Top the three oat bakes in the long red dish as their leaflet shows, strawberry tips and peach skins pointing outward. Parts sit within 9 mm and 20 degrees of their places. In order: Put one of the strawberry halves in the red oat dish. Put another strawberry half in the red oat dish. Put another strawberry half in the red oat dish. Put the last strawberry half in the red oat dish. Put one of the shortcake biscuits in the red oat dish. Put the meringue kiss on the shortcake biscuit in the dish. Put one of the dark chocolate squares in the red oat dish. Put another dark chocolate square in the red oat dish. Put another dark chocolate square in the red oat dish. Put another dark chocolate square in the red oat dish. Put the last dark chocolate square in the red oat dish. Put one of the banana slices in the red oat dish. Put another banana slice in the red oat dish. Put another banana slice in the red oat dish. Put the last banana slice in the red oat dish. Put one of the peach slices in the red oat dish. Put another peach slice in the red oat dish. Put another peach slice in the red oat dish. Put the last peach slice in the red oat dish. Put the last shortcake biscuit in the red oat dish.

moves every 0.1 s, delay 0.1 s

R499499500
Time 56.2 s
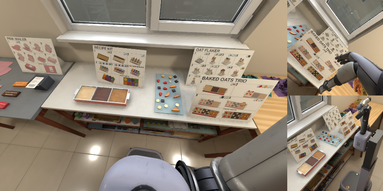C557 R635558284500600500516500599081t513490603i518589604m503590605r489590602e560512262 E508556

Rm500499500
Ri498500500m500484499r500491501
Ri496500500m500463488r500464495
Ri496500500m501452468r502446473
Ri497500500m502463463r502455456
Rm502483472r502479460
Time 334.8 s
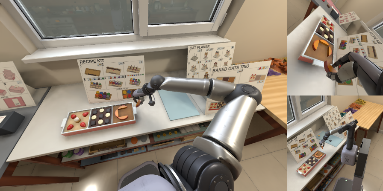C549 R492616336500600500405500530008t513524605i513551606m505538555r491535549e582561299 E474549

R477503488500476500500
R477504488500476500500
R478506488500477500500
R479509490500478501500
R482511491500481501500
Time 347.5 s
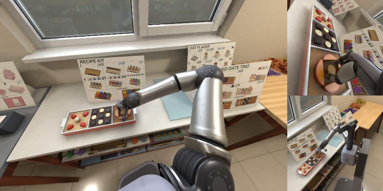C549 R468629328500600500418500557015t513520604i513558605m506538554r491535548e555552314 E474549

Rt500499500i500501500
Rt500498500i501502500
Rt500497500i501503500
Rt500496500i500504500
Rt500496500i500505500m500499504r500499503
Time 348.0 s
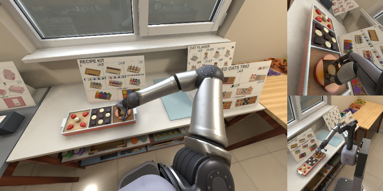C549 R468629328500600500418500557019t513518605i513561606m506538554r491535548e555552314 E474549

Rm500500505r500499505
Rm500500505r500498505
Rm500500505r500499504
R500498500r500500503
R500496500
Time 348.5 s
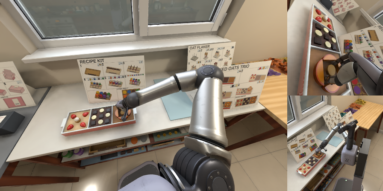C549 R468629328500600500418500557024t513514605i513565606m506537561r491533554e555552314 E474549

R499493499r500500501e503500499
R499486499500501500500
R499477499500502500500
R498464500500504500500
R495454500500506500500
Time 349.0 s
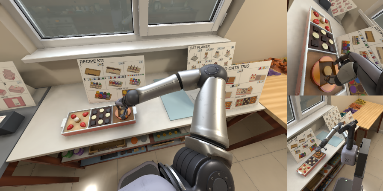C549 R468623328500600500419500558024t513514605i513565606m506537562r491534555e556550313 E474549

R490447502501509500500
R485445504500510499500
R475449507500511499500e478476495
R467456510500512500500
R459472513500512500500
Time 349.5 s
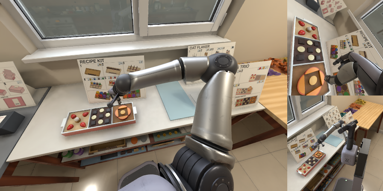C549 R462601331500600500427500569024t513514605i513565606m506537562r491534555e553540309 E474549

R457486514500511500500
R462496512500509500500
R471499509501508500500
R483500505
hold
